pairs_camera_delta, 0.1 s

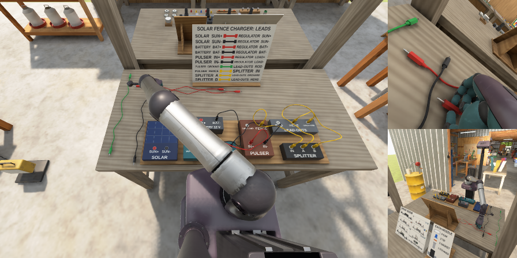R -246 -234 1025, 0 46 89, 1 -89 46, 3, tips 17 33 107, 18 59 108, 6 44 74, -10 40 67, -21 40 59. Base. Head 0 62. Camera 1642, 0 -47 -88

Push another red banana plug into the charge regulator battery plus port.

position x=+1 y=+3 z=+2 rotation rx=-0.3 ry=+0.2 rz=-0.1 grip=-3 thumb thumb_x=+2 thumb_y=+12 thumb_z=-7 index index_x=+2 index_y=-12 index_z=-7 middle middle_x=+0 middle_y=+0 middle_z=-2 ring ring_x=+0 ring_y=+0 ring_z=-2 little little_x=+0 little_y=+0 little_z=-2 | base forward=+0 left=+0 turn_left=+0.0
